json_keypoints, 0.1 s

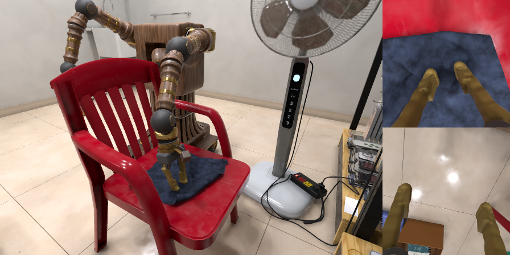R 475 -239 452, 0 0 -100, 0 100 0, 100. L 567 469 382, 0 25 -97, 100 -5 -1, 26. Camera 987 797 826, -75 -50 -42, -56 83 0
{"right": {"points": [475.1, -238.9, 572.4, 474.8, -298.9, 452.4, 474.8, -178.9, 452.4]}, "left": {"points": [566.4, 438.0, 498.4, 589.9, 467.4, 382.1, 543.9, 469.6, 382.5]}}

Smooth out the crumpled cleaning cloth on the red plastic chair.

{"right": {"points": [475.0, -238.7, 572.6, 474.9, -298.7, 452.6, 474.9, -178.7, 452.6]}, "left": {"points": [566.3, 438.2, 491.2, 590.0, 467.7, 375.0, 544.0, 469.9, 375.3]}}
